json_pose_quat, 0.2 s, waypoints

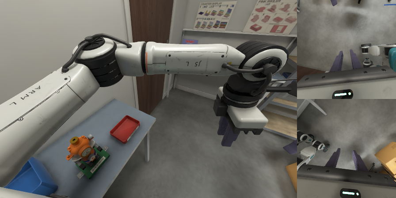R 422 -450 177, 0 0 -100, 39 -92 0, 51. L 381 -191 213, 0 -24 -97, -100 -3 1, 29. Base. Head 13 40. Camera 155 19 529, 74 17 -65, 23 -97 0
{"right": {"position": [0.422, -0.450, 0.177], "rotation": [0.002, -0.980, -0.198, 0.001], "gripper": 0.051}, "left": {"position": [0.381, -0.191, 0.213], "rotation": [0.088, 0.711, -0.692, 0.086], "gripper": 0.029}, "base": [0.000, 0.000, 0.000], "head": [0.229, 0.700]}

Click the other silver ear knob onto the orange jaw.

{"right": {"position": [0.420, -0.450, 0.178], "rotation": [0.000, -0.979, -0.202, -0.007]}, "left": {"position": [0.379, -0.191, 0.214], "rotation": [0.088, 0.707, -0.697, 0.085]}, "base": [-0.068, 0.000, 0.000]}
